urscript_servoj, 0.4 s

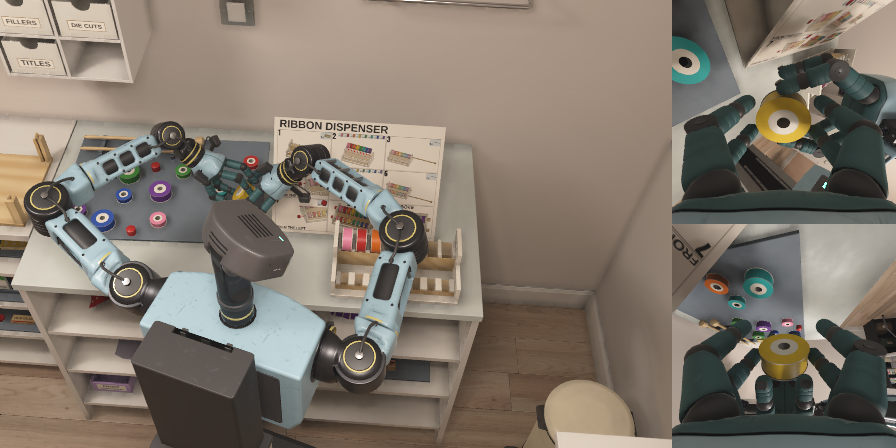R joints 104 5 -101 72 -46 52 46, 473 178 160, -10 66 -74, -99 -14 0, 66, tips 19 -41 131, 19 41 131, -19 34 132, -19 -34 132. L joints 112 74 -108 106 -43 63 -60, 469 201 173, 11 -73 -67, 10 -66 74, 60, tips 19 39 131, 19 -38 131, -19 -38 131, -19 38 131. Torso joints 571. Base. Camera -611 -408 1544, 60 20 -77, 35 -94 2
servoj([1.8139, 0.0927, -1.7556, 1.2601, -0.8039, 0.9082, 0.8031]) # right
rq_move(104) # right
set_thumb([0.019, -0.041, 0.131]) # right
set_index([0.019, 0.041, 0.131]) # right
set_middle([-0.019, 0.034, 0.132]) # right
set_ring([-0.019, -0.034, 0.132]) # right
servoj([1.9585, 1.2941, -1.8808, 1.8451, -0.7575, 1.1064, -1.0502]) # left
rq_move(118) # left
set_thumb([0.019, 0.039, 0.131]) # left
set_index([0.019, -0.038, 0.131]) # left
set_middle([-0.019, -0.038, 0.131]) # left
set_ring([-0.019, 0.038, 0.131]) # left
set_torso([0.571])
set_base([0.000, 0.000, 0.0000])

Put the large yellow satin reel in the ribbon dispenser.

rq_move(103) # right
set_thumb([0.019, -0.042, 0.131]) # right
set_middle([-0.019, 0.019, 0.129]) # right
set_ring([-0.019, -0.018, 0.129]) # right
servoj([1.9653, 1.3030, -1.8762, 1.8422, -0.7553, 1.1226, -1.0504]) # left
rq_move(95) # left
set_thumb([0.019, 0.043, 0.131]) # left
set_index([0.019, -0.043, 0.131]) # left
set_middle([-0.019, -0.043, 0.131]) # left
set_ring([-0.019, 0.043, 0.131]) # left
set_base([0.000, 0.000, -0.0001])
